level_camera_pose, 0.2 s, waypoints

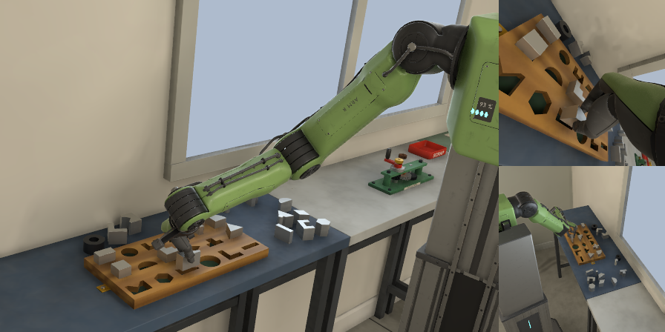R -58 720 1239, 37 89 27, -56 -2 83, 4, tips 15 32 124, 16 58 126, 7 45 63, -10 43 55. Camera 786, 4 37 93, 99 -12 0
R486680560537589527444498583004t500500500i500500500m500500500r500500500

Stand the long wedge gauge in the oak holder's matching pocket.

R486682560537589527444499583000t502519493i503482493m500500501
